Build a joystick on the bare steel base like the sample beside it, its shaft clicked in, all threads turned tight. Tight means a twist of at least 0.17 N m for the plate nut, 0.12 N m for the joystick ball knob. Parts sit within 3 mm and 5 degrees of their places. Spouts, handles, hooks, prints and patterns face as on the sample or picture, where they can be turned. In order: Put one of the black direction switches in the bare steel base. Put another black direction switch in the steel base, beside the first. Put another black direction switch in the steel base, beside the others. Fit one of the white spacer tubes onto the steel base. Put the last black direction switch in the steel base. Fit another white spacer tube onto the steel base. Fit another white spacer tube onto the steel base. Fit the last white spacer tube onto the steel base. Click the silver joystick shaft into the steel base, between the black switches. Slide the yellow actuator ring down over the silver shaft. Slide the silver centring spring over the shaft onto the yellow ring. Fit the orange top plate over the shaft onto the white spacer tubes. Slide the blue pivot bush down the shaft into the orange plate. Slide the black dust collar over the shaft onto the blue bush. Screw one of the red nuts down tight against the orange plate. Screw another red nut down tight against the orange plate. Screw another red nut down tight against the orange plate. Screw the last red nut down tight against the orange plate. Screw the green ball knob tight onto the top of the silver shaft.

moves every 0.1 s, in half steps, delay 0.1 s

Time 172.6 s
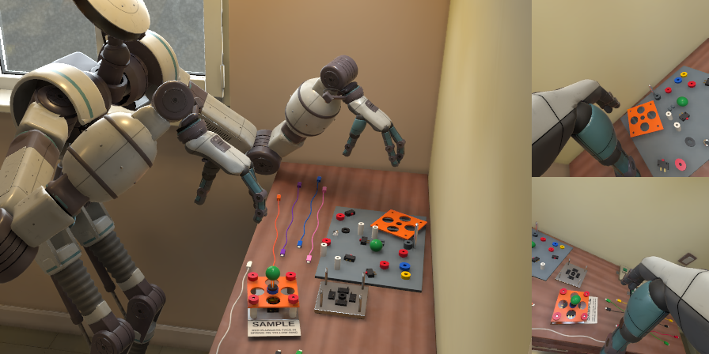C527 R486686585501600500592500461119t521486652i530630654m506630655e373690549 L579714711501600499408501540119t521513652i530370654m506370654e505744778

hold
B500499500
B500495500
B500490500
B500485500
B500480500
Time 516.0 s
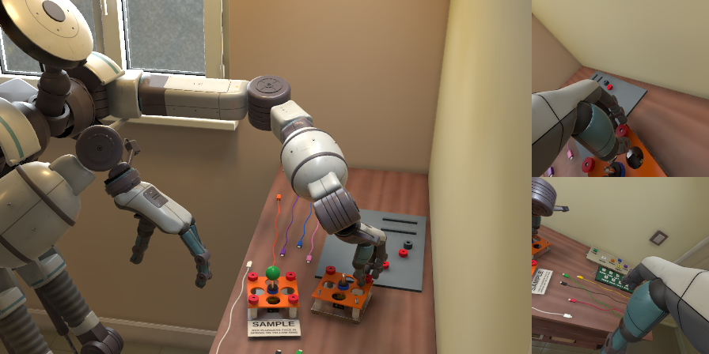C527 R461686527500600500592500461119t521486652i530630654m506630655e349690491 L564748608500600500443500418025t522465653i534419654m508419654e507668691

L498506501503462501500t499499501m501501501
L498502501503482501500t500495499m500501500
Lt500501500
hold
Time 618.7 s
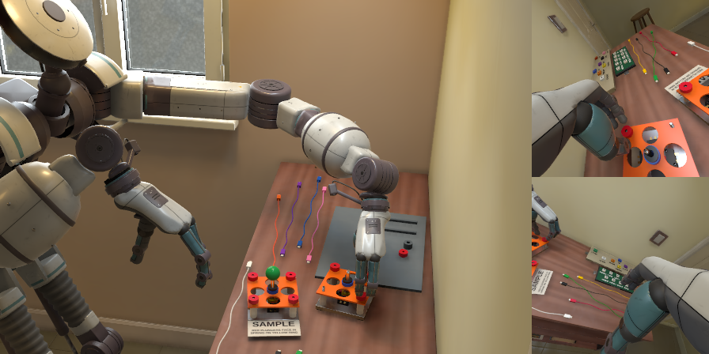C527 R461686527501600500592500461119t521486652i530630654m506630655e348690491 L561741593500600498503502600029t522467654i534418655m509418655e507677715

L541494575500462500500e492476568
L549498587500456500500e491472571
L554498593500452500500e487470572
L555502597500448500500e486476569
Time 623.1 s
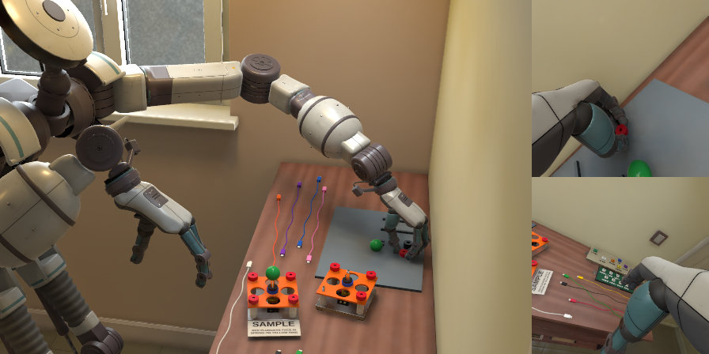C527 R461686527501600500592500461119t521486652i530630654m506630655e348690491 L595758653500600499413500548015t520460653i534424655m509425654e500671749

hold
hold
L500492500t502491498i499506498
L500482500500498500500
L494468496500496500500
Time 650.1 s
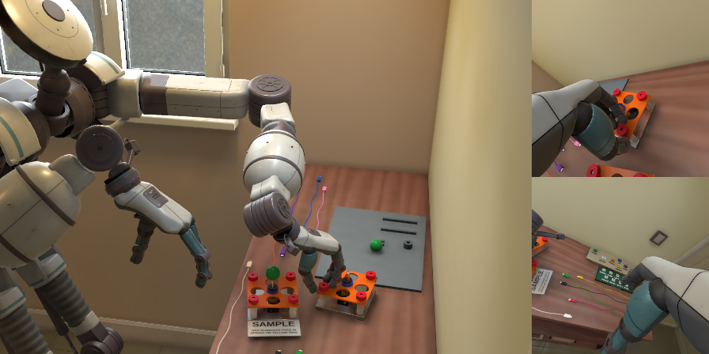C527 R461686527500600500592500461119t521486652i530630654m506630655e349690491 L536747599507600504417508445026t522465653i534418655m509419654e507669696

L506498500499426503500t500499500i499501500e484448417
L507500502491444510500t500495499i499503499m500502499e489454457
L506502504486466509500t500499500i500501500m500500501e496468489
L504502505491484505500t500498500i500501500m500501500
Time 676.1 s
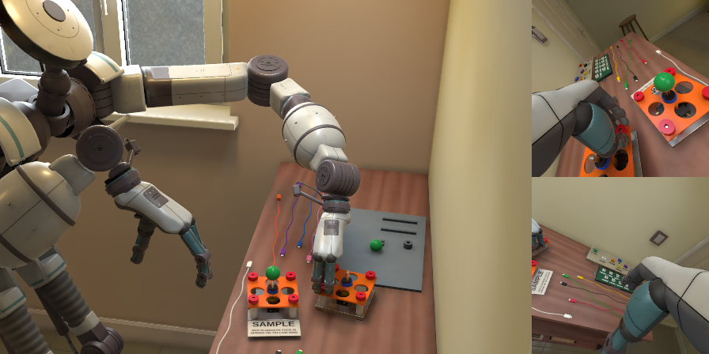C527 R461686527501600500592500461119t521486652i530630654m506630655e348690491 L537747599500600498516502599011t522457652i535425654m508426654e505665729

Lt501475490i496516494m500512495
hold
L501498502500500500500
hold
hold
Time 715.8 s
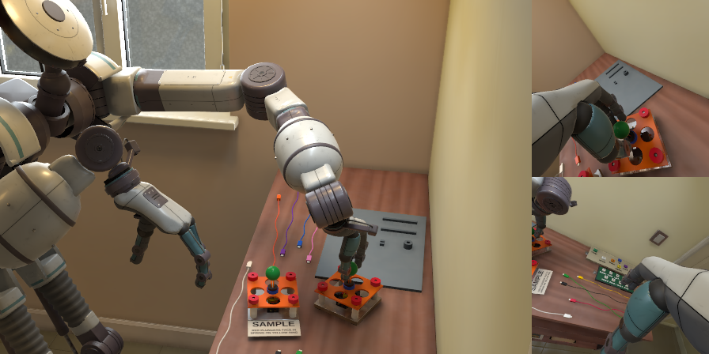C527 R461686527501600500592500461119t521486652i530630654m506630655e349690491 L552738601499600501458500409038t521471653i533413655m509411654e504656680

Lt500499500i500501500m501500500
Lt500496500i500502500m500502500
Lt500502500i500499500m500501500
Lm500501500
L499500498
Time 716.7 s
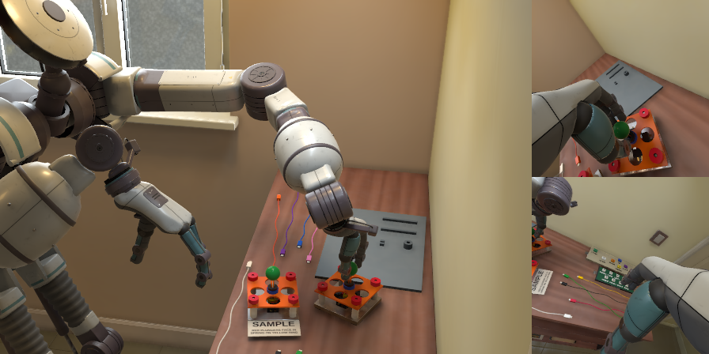C527 R461686527501600500592500461119t521486652i530630654m506630655e349690491 L552738601499600501458501409036t521470653i533413655m509414654e504656680

L496500501500530500500t500496500i500505500m500504500
L496498501498552501500i501500500m500504500e506474549
L498500501498570501500t500497501i500499500m500499500
L497498499498584501500t500497500e506466578
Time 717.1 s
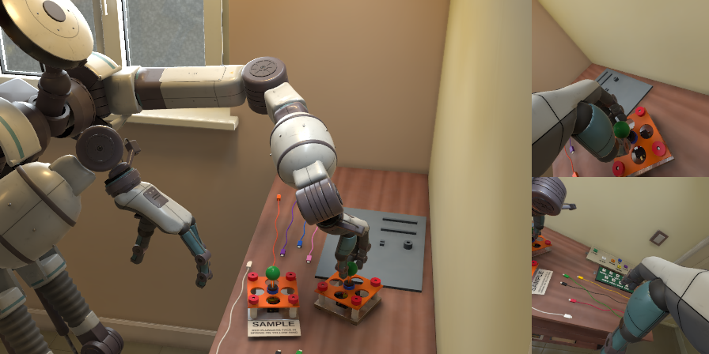C527 R461686527501600500592500461119t521486652i530630654m506630655e349690491 L552738601500600501437500423031t521467653i534414655m509416654e505654685

L498500501500590500500t500499499i499504499m500502499
L499500503498594501500t501489497i499510498m500509498
L499502504498594501500t502479493i498515496m499514495e501490606
L499500504496594501500t503470489i498519495m499518493
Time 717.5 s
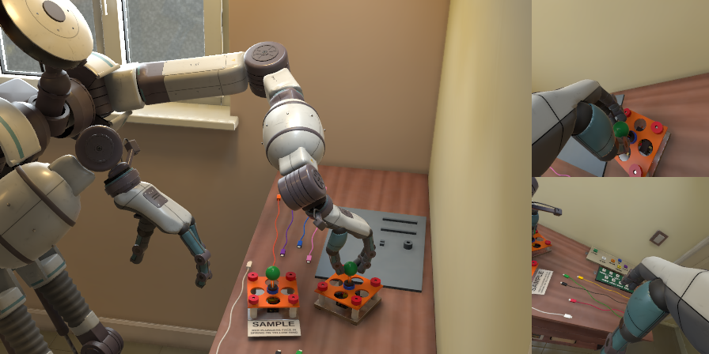C527 R461686527501600500592500461119t521486652i530630654m506630655e349690491 L552737602500600501403500475027t522463652i534415654m509416654e506649701

L501500502498594501500m499516494e494498598
L501500502498590501500t503472490
L502500499496586501500t502473491i498515496e492504573
L502500499497578503500t502476492i498514496m500514495
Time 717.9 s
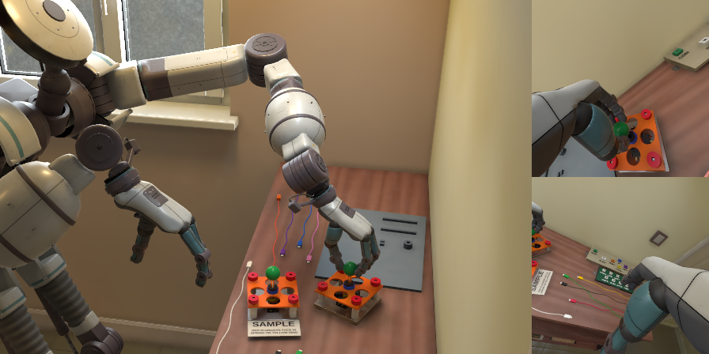C527 R461686527501600500592499461119t521486652i530630654m506630655e349690491 L552737602501600501408501538024t522462652i534417654m509417654e505648719

L502500499496572501500t502478493i498513497m500512496
L502500499498566501500t502481494i498511497m500511496
L502500499498564501500t502483495i499509498m500510497e498514520
L501500497498560501500t502485496m500509497
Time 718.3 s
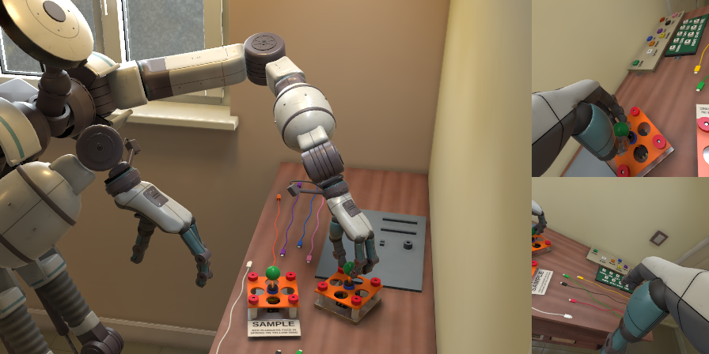C527 R461686527501600500592499461119t521486652i530630654m506630655e349691491 L552737602500600500437501578025t521463652i533417654m509418654e504650729

L501500497498560501500t502486496i499508498m500508497
L501500497499560503500i499507498e506576506
L499500498499564503500t502486496
L499502498498566501500t502484496m500507498
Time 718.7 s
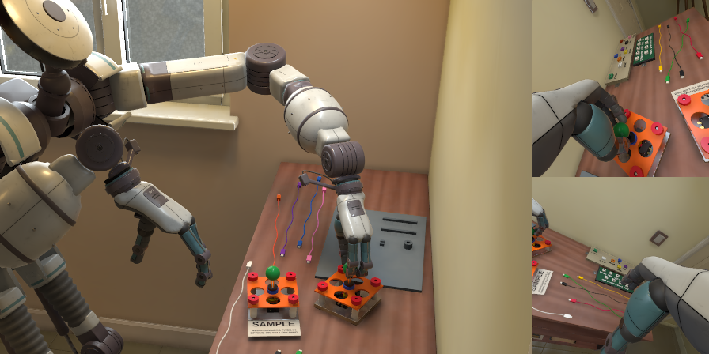C527 R461686527501600500592500461119t521486652i530630654m506630655e349690491 L553737602500600499474501597026t521464652i534418654m509418654e504658731

L499502496500566500500
L499502496500556500500
L499502496501544502500t501485496m500506498
L497502499501520502500t500493498i499503499m500503499
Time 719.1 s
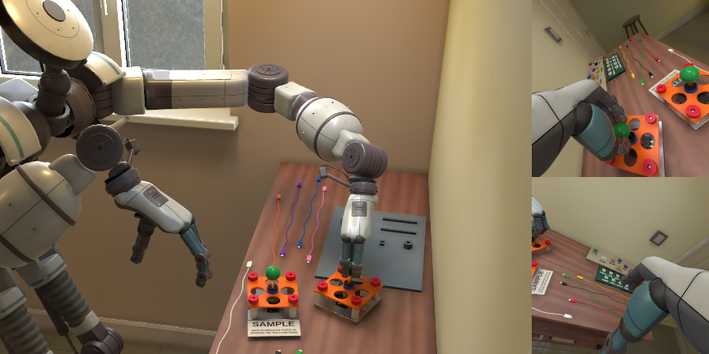C527 R461686527501600500592500461119t521486652i530630654m506630655e349690491 L553737602500600498515502599026t522465652i534418654m509419654e506670727

L496502499501490502500t500499500i500499500m500499500e500490506
L495500498501462502500t500501500
L496500499502446499500i500498500m500498500
L496500499502438499500t501500500
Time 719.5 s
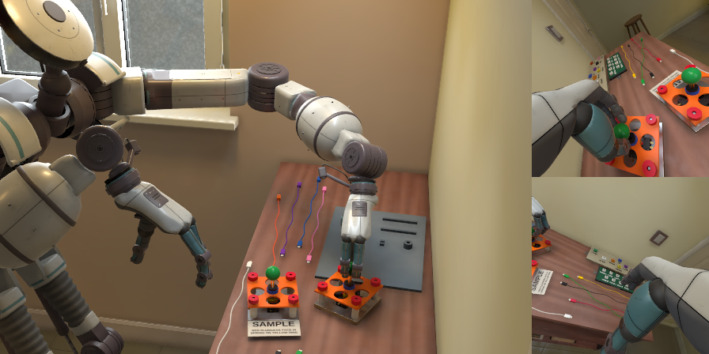C527 R461686527501600500592500461119t521486652i530630654m506630655e349691491 L553737602499600498505502600029t521467653i534417654m509418654e506670727

L496500499500436500500t501500500i500497500m500498500e493442524
L497500499500438500500t501504500i500494500m500494500
L497502499500440500500t501506500m500494500
L496502499500440500500m500495500e498478501
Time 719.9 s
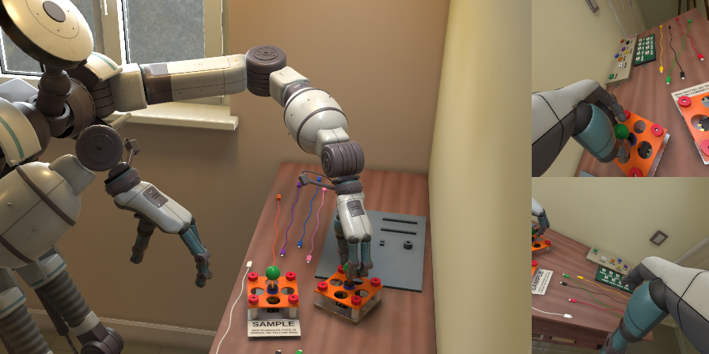C527 R461686527501600500592500461119t521486652i530630654m506630655e349691491 L552737602499600499463501593036t521469653i534413654m509413654e505659731

L496504501500436500500
L499502503502434499500
L500500500501432497500
L499500498501428497500
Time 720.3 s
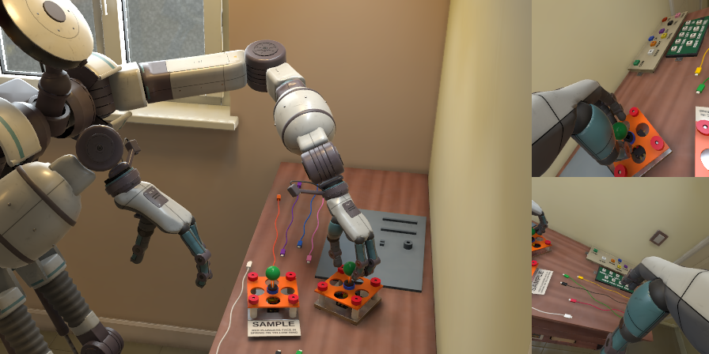C527 R461686527501600500592500461119t521486652i530630654m506630655e349691491 L551737602499600499427500569043t522474653i534411654m509410654e504655731

L499502498504420499500
L499500498504414499500e510494431
L499500498504408499500
L499500498503406497500e507492404
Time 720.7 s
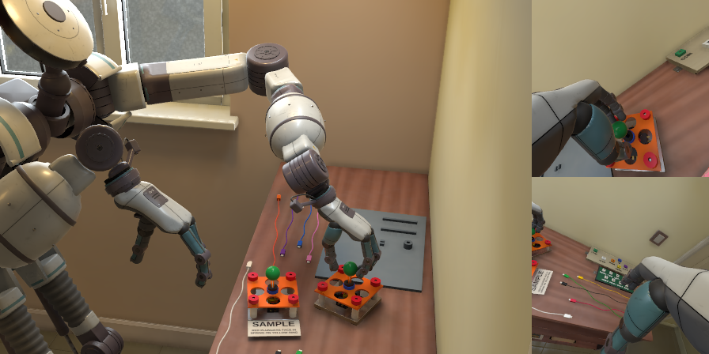C527 R461686527501600500592500461119t521486652i530630654m506630655e349691491 L551737602499600499402499520043t522474653i534411654m509410654e506655721

L499500496504404499500
L501498497504404499500e500492390
L499500498504404501500
L501498497506406498500e493510394
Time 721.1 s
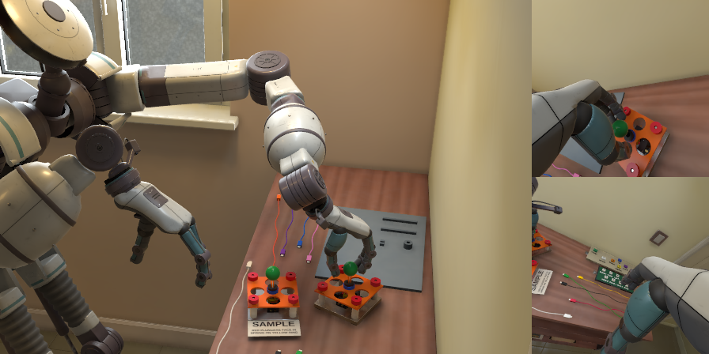C527 R461686527500600500592500461119t521486652i530630654m506630655e349690491 L551738601499600498410498456043t522474653i534411654m509410654e507655703

L502500499506412500500e491520401
L502500499504424501500t500497500i500502500m500503500e487502415
L501500502504444499500i500500501m500501500e488488434
L501500502504464499500t500488498i499505499m500505498e489482455
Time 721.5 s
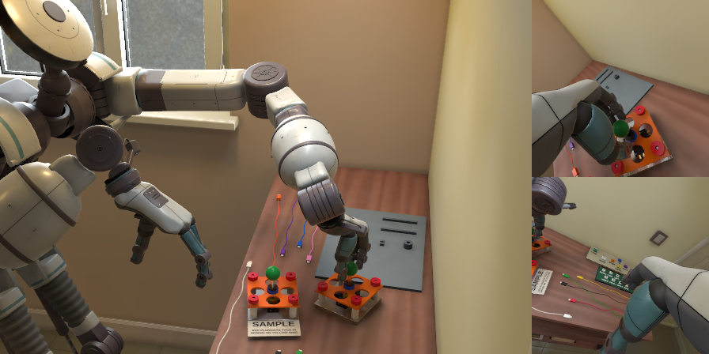C527 R461686527500600500592500461119t521486652i530630654m506630655e349690491 L552738601499600500449499414041t522473653i534411654m509411654e505657685

Lt501478495i499510498m500510497
Lt502476493i499512497m500512496
L500500500500500500500t501486496i499509498m500507498
Lt500493499i499506499m500504500
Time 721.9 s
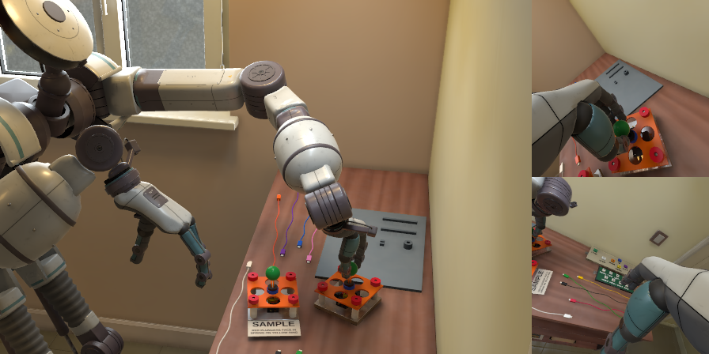C527 R461686527501600500592500461119t521486652i530630654m506630655e349691491 L552738601499600501458501409026t522462651i533414654m509417653e504655679

Lt500501501i500502500m500500501
Lt500504501i500501500m500499501
Lt500504501i500500501m500498501
L500502500
Lt500501500i500502500m500501500
Lt500504501i500500499m500499501
Lm500499500
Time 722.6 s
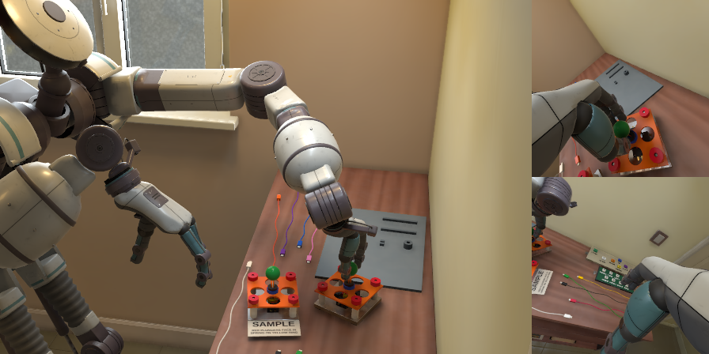C527 R461686527501600500592500461119t521486652i530630654m506630655e349691491 L552738601499600501458501409031t522467653i533414655m509415654e504655679

Lm500498500
hold
Lt500499500i500499501m500501500
L500500500500508500500t500495500i500502501m500504500
L503498501500522500500t500494500i500504500m500505500
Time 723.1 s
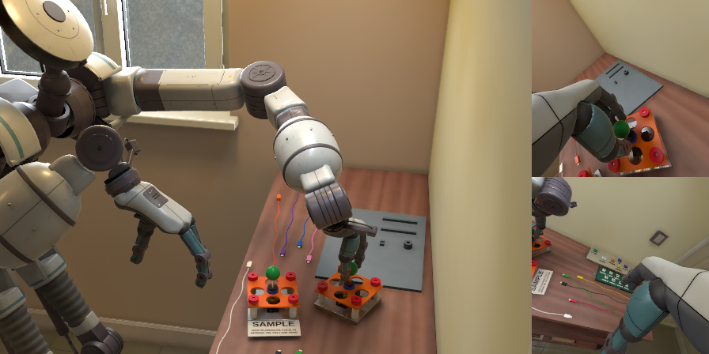C527 R461686527501600500592500461119t521486652i530630654m506630655e349691491 L552738601499600501458501409036t521470653i534413655m509414654e504655679

L503498501500542500500i500506500m500501500
L501498502499562498500t500497499i500503499m500501499e507472555
L499498503497580499500t501491497i499505499m500504498
L499498503498590501500t501484495i499508498m499508497e506468589
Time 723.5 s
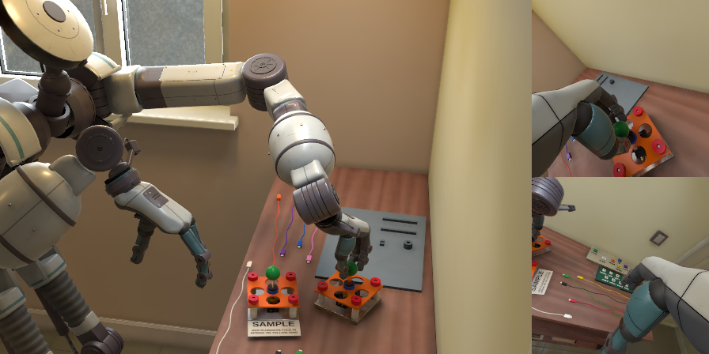C527 R461686527501600500592500461119t521486652i530630654m506630655e349691491 L552738601500600501431501428029t522465653i534416655m509416654e505652686

L499498504498594501500t501482495i499509498m499509497
L499498504498594501500t501480494i499510497m500510497e501480599
L501498504498594501500
L503498503498594501500t501480494i499511497m500511497e496500603
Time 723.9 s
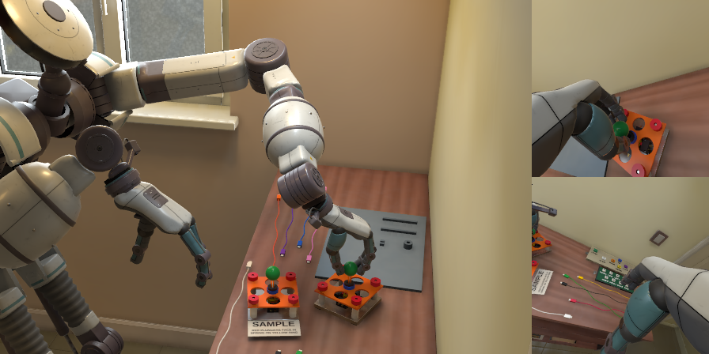C527 R461686527501600500592500461119t521486652i530630654m506630655e349690491 L552738602500600501401500485025t522463653i534417654m509418654e506647704

L503496503498592501500
L505498502496590501500i498510498m499510497e492506581
L504498501496582501500t501481495i498509498m500509497
L504498501496574501500t501483495i498508498m500508497
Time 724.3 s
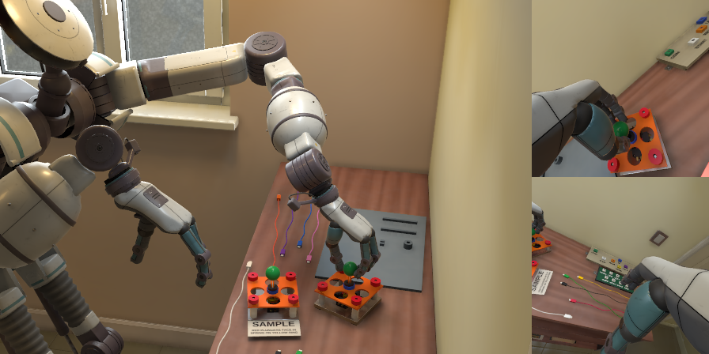C527 R461686527501600500592500461119t521486652i530630654m506630655e349691491 L552738602501600500411500547025t522464653i534417654m508419654e505647721

L504498501496568501500t500484495i499508498m500507497e495510535
L504498499498564501500t500485496i499507498m500507498
L504498499498560501500t500487496i499506498m500506498
L502498499499556503500
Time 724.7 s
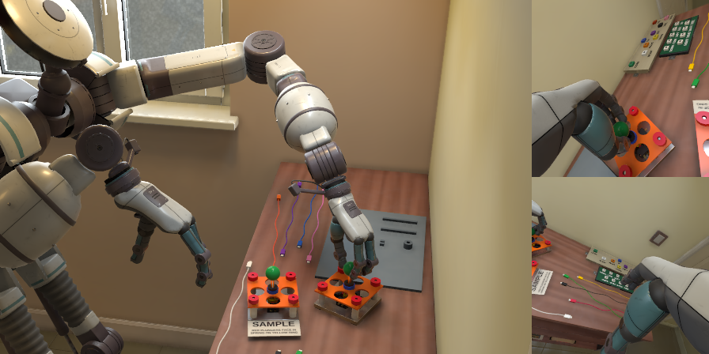C527 R461686527501600500592500461119t521486652i530630654m506630655e349690491 L552738602501600500442501582026t522464653i534417654m509418654e504649729

L503498497499556503500t500487497i499506499e505564513
L502498499499560503500t500486497
L502498499499564503500t500483496i499507499m500507498
L502498499499564503500i499507498
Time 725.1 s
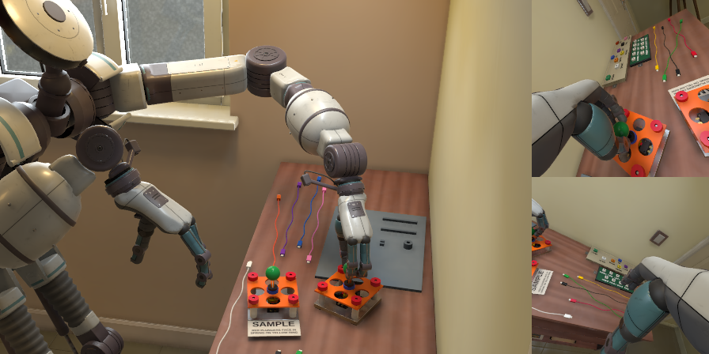C527 R461686527501600500592500461119t521486652i530630654m506630655e349691491 L553737603500600499479501598026t522464653i533417655m509418654e505659731

L501500497498562501500t500486496m500506498
L501500497498552501500t499488497i499506499
L499500498501536502500t499492498i500504499m500504499
L499500498501506502500t500497500i500501500m500501500
